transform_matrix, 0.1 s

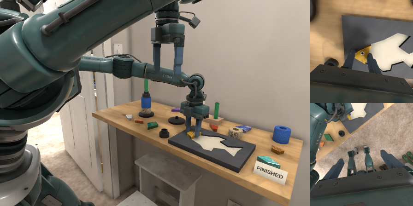R 403 -108 303, 0 0 -100, 0 -100 0, 110. L 572 -49 33, 0 0 -100, 22 -97 0, 36. Base. Camera 121 -583 357, 44 85 -28, 89 -45 1
right matrix: 1.000 -0.002 -0.001 0.403 -0.002 -1.000 0.000 -0.108 -0.001 0.000 -1.000 0.303; gripper: 0.110
left matrix: 0.975 0.223 -0.002 0.572 0.223 -0.975 -0.003 -0.049 -0.003 0.003 -1.000 0.033; gripper: 0.036
base: 0.000 0.000 0.000

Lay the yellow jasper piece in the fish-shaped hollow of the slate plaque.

right matrix: 1.000 -0.002 -0.001 0.402 -0.002 -1.000 0.000 -0.107 -0.001 0.000 -1.000 0.303
left matrix: 0.975 0.224 -0.002 0.571 0.224 -0.975 -0.004 -0.047 -0.003 0.003 -1.000 0.033; gripper: 0.029
